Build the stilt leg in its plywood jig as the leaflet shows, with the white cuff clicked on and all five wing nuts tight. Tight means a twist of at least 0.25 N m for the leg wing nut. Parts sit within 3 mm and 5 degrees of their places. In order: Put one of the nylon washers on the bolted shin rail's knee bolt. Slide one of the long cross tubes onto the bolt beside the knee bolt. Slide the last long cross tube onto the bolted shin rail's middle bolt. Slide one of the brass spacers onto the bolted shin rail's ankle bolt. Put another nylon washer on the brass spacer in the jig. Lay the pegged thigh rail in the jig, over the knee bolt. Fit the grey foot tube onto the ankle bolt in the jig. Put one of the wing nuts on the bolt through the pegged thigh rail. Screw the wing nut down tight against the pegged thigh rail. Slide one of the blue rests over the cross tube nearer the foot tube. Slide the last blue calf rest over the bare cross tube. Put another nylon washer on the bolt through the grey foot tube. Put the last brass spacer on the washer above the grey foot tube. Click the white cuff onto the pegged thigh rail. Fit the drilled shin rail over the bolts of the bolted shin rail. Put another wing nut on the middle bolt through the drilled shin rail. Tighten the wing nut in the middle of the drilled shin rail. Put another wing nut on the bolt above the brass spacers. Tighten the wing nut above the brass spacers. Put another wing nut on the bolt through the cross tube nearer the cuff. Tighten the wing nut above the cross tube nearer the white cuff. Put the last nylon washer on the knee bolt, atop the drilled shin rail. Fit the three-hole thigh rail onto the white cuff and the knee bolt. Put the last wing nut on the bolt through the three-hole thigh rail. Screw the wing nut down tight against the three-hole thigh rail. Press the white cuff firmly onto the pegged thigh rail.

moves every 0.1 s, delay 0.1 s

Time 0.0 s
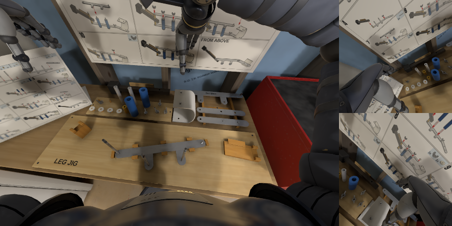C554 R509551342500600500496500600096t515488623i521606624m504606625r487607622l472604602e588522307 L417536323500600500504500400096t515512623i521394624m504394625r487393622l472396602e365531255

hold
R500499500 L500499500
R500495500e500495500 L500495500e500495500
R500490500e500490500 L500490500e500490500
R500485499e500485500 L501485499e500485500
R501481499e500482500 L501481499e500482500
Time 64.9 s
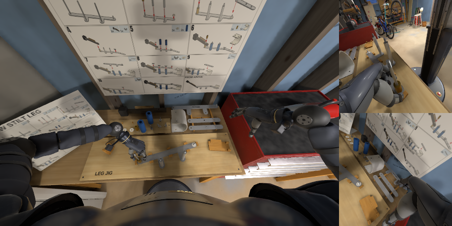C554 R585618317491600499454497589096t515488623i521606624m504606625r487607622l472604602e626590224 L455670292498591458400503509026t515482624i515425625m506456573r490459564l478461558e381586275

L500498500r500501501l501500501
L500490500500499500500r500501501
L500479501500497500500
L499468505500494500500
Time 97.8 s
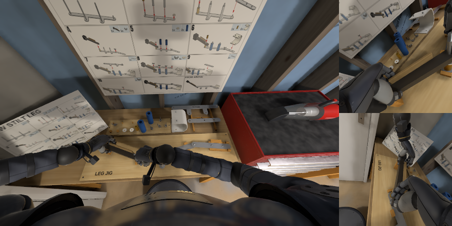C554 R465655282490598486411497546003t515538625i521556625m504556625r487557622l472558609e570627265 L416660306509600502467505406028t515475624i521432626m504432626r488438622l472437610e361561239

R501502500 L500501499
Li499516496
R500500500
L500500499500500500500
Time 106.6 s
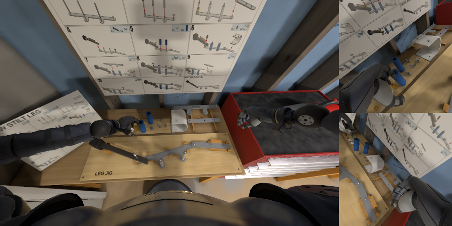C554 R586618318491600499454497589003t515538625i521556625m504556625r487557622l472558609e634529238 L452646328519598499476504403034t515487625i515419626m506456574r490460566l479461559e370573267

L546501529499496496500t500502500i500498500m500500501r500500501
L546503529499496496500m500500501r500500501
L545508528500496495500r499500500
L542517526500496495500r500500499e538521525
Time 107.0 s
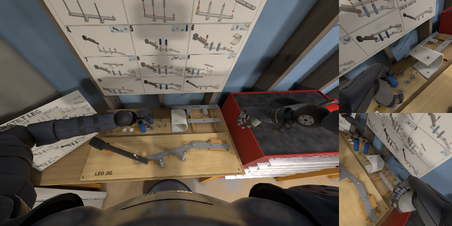C554 R586618318491600499454497589003t515538625i521556625m504556625r487557622l472558609e634529238 L473646341526597498482503402032t515485624i515421626m506456574r490460566l479461559e385581284

L538526523500496496500t500501500
L528534518500497497500
L518538512500498497500
L509534506500498497500
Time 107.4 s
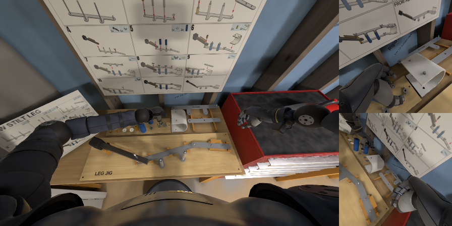C554 R586618318491600499454497589003t515538625i521556625m504556625r487557622l472558609e634529238 L489657351532595499488503401034t515487625i515419626m506456575r490460566l479461559e401591292

L502526501
L499514499
hold
hold
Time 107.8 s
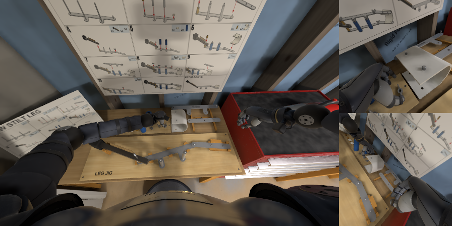C554 R586618318491600499454497589003t515538625i521556625m504556625r487557622l472558609e634529238 L492668353534594499489503401034t515487625i515419626m506456575r490460566l479461559e406598291

L500508500501501500500e502500501
L499516500501503500500e504503500
L499518500
L500515499
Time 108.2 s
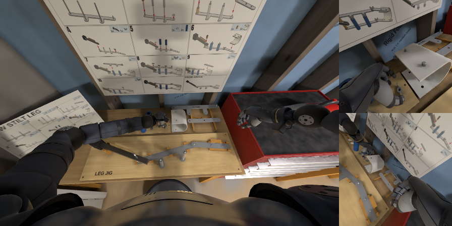C554 R586618318491600499454497589003t515538625i521556625m504556625r487557622l472558609e634529238 L492671353534594499487504401034t515487625i515419626m506456575r490460566l479461559e407598291

L500509499
hold
hold
hold
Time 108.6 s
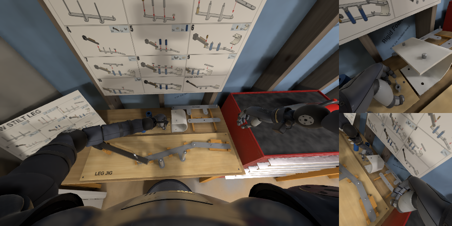C554 R586618318491600499454497589003t515538625i521556625m504556625r487557622l472558609e634529238 L492675353534594499487504401034t515487625i515419626m506456575r490460566l479461559e408600290

hold
Lt500496500i500504500
Lt500495500i500505500
Lt500495500i500505500
Lt500496500i500506500
Lt500496500i500506500
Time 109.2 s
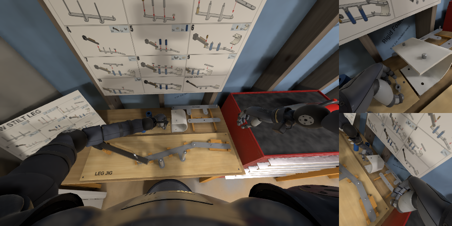C554 R586618318491600499454497589003t515538625i521556625m504556625r487557622l472558609e634529238 L492675353534594499487504401028t515483625i515424626m506456575r490460566l479461559e408600290

Lt500496500i500506500
Lt500496500i500506500
Lt500498499i500503499
Lt500494498i500507498m500500498r500500499l500499499
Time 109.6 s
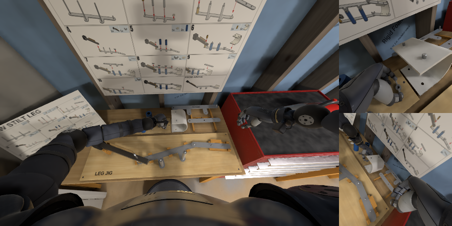C554 R586618318491600499454497589003t515538625i521556625m504556625r487557622l472558609e634529238 L492675353534594499487504401022t515480625i515429626m506456575r490460566l479461559e408600290

Lt501489498i501511497m500500497r500500497l500500498
Lt501488498i501511498m500500497l501500497
Lt501488498m500500497r500500497l501500497
Li501511498m500500497r500500497
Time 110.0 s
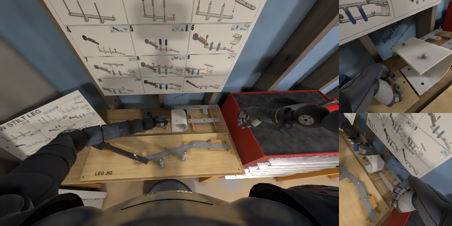C554 R586618318491600499454497589003t515538625i521556625m504556625r487557622l472558609e634529238 L492675353534594499487504401021t515479624i515430625m506456571r490460563l479461557e408600290

Lm500500497r500500497l500500498
Lm500500497r500500497l500500498
L500498499
L501492495500501500500m500500497r500499497l500499498
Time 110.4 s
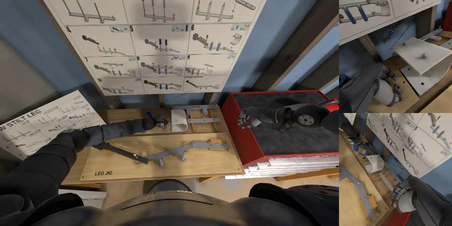C554 R586618318491600499454497589003t515538625i521556625m504556625r487557622l472558609e634529238 L492675352534594499487504401021t515479624i515430625m506456568r491460560l479461554e408600290

L502487489500502500500
L505487476500503500500m500500497
L509489462500505500500r499499499l500499499e487500492
L511492453499507500500
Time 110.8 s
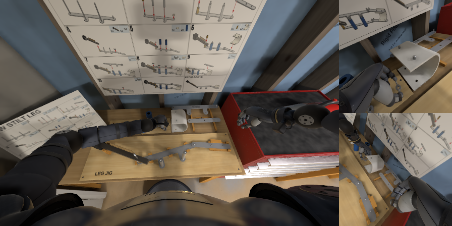C554 R586618318491600499454497589003t515538625i521556625m504556625r487557622l472558609e634529238 L494670345534594498483504401021t515479624i515430625m506456564r491459557l479460552e405600288

L513494451499508500500m500499499r499499499l500499499
L519495453500509500500
L527495457500509500500e506507497
L537494467500509500500r500498499e519506507
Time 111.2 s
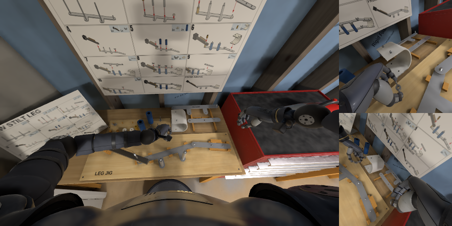C554 R586618318491600499454497588003t515538625i521556625m504556625r487557622l472558609e635529238 L501667324534594494471504404021t515479624i515430625m506455563r490458556l478459551e401602284

L545494478499509500500
L550494490499509500500
L551495497500509500500
L548496501500508500500e542500518
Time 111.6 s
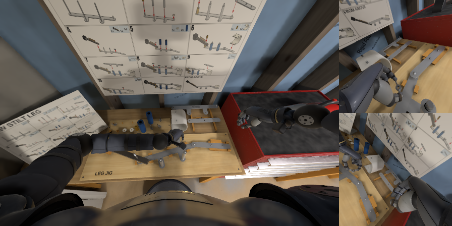C554 R586618318491600499454497589003t515538625i521556625m504556625r487557622l472558609e634529238 L520665316533594489459503409021t515479624i515430625m506455563r490457556l478459551e413605288

L543498502500506500500e539498516
L532501502500504500500e530499509
L521504501500502500500e521501503
L511503500
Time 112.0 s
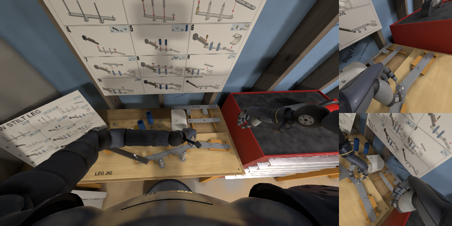C554 R586618318491600499454497588003t515538625i521556625m504556625r487557622l472558609e634529238 L537665316531594486451503413021t515479624i515430625m506455563r490457556l478459551e429605294

L503501499500501499500
hold
hold
hold
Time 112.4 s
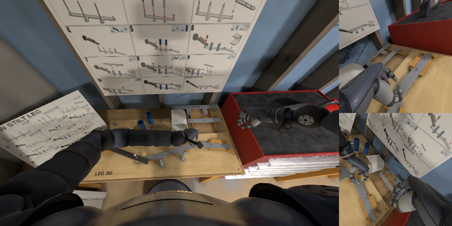C554 R586618318491600499454497589003t515538625i521556625m504556625r487557622l472558609e634529238 L539666316532594486450504413021t515479624i515430625m506455563r490457556l478459551e432605294

L500502500t500489498
L500503500
L499504500
L499504500
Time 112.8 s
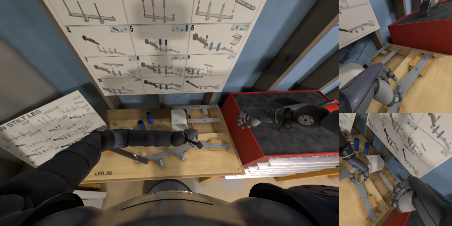C554 R586618318491600499454497589003t515538625i521556625m504556625r487557622l472558609e634529238 L539667316532594486451504413021t514479624i515430625m506455563r490457556l478459551e432606294

L500504500
L500504500
L500505500
L500504500
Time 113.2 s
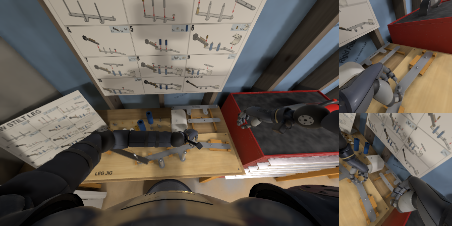C554 R586618318491600499454497589003t515538625i521556625m504556625r487557622l472558609e634529238 L539669316532594486451504413021t514479624i515430625m506455563r490457556l478459551e432606294

L500504500
L499504500
hold
L499502500
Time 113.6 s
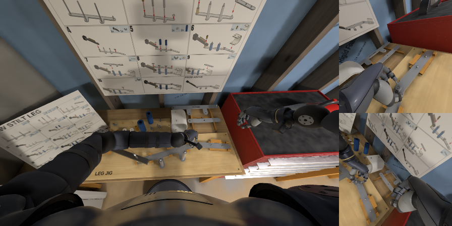C554 R586618318491600499454497589003t515538625i521556625m504556625r487557622l472558609e634529238 L539670316532594486450504413021t514479624i515430625m506455563r490457556l478459551e433607293

hold
hold
L500500500
hold
hold
hold
L500500500
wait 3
Lt500489498
Lt500495499i501505499
Lt500501500i500499500
Lt500502500i500498500
Lt500503500i500497500
Lt500503500i500496500
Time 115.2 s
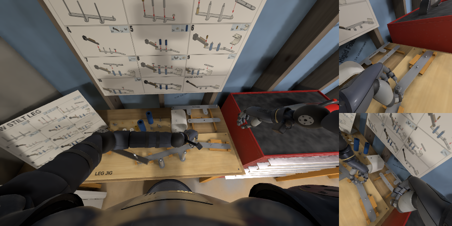C554 R586618318491600499454497589003t515538625i521556625m504556625r487557622l472558609e634529238 L539670316532594486451504413024t514481624i515428626m506455563r490457556l478459551e433607293

Lt500508500i500491500m500501503r500502502l500501501
Lt501506500i500491500m500500506r500501504l500501503
Li500494500m500500506r500502507l501503504
Lm500500506l501501505
